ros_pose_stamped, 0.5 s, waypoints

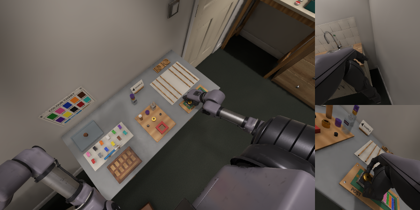R 299 -438 29, 0 0 -100, 100 8 0, 11, tips 13 28 108, 22 62 110, 5 45 62, -12 43 56, -28 40 51. L 509 394 335, 40 14 -91, 12 -99 -10, 96, tips 15 12 123, 26 -105 124, 5 -106 125, -16 -106 122, -40 -102 103. Base. Camera 200 -39 887, 26 -26 -93, -71 -71 0
right_pose: {position: {x: 0.2991, y: -0.4385, z: 0.0292}, orientation: {x: 0.678, y: 0.735, z: -0.001, w: 0.001}}
right_gripper: {position: 0.0108}
right_thumb: {thumb_x: 0.0130, thumb_y: 0.0280, thumb_z: 0.1081}
right_index: {index_x: 0.0223, index_y: 0.0624, index_z: 0.1099}
right_middle: {middle_x: 0.0050, middle_y: 0.0452, middle_z: 0.0622}
right_ring: {ring_x: -0.0118, ring_y: 0.0432, ring_z: 0.0561}
right_little: {little_x: -0.0277, little_y: 0.0400, little_z: 0.0510}
left_pose: {position: {x: 0.5095, y: 0.3940, z: 0.3350}, orientation: {x: -0.975, y: -0.050, z: -0.207, w: 0.061}}
left_gripper: {position: 0.0960}
left_thumb: {thumb_x: 0.0150, thumb_y: 0.0120, thumb_z: 0.1231}
left_index: {index_x: 0.0259, index_y: -0.1054, index_z: 0.1244}
left_middle: {middle_x: 0.0050, middle_y: -0.1062, middle_z: 0.1253}
left_ring: {ring_x: -0.0161, ring_y: -0.1064, ring_z: 0.1217}
left_little: {little_x: -0.0397, little_y: -0.1020, little_z: 0.1032}
base: {forward: 0.0000, left: 0.0000, turn_left: 0.000}

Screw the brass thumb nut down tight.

right_pose: {position: {x: 0.2991, y: -0.4392, z: 0.0370}, orientation: {x: 0.670, y: 0.742, z: 0.004, w: 0.000}}
right_gripper: {position: 0.0212}
right_thumb: {thumb_x: 0.0139, thumb_y: 0.0202, thumb_z: 0.1091}
right_index: {index_x: 0.0234, index_y: 0.0722, index_z: 0.1090}
right_middle: {middle_x: 0.0050, middle_y: 0.0442, middle_z: 0.0662}
right_ring: {ring_x: -0.0118, ring_y: 0.0422, ring_z: 0.0591}
right_little: {little_x: -0.0277, little_y: 0.0390, little_z: 0.0540}
left_pose: {position: {x: 0.5093, y: 0.3940, z: 0.3348}, orientation: {x: -0.975, y: -0.050, z: -0.207, w: 0.061}}
base: {forward: 0.0001, left: -0.0001, turn_left: 0.000}
